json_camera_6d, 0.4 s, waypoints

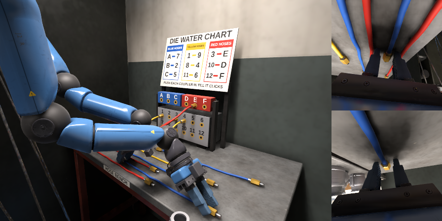R 118 263 493, 52 80 -31, 68 -16 72, 30. L -178 200 757, -40 75 53, -67 15 -73, 30. Base. Camera 384, 1 -97 -22
{"right": {"position": [0.118, 0.263, 0.493], "rotation": [-0.526, 0.580, 0.622, 0.676, -0.159, 0.719], "gripper": 0.030}, "left": {"position": [-0.178, 0.200, 0.757], "rotation": [0.623, 0.648, -0.438, -0.670, 0.154, -0.726], "gripper": 0.030}, "base": [0.000, 0.000, 0.000]}

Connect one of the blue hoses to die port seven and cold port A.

{"right": {"position": [0.118, 0.263, 0.493], "rotation": [-0.531, 0.580, 0.618, 0.669, -0.160, 0.726], "gripper": 0.000}, "left": {"position": [-0.178, 0.200, 0.757], "rotation": [0.628, 0.646, -0.434, -0.664, 0.156, -0.731], "gripper": 0.000}, "base": [0.000, 0.000, 0.000]}
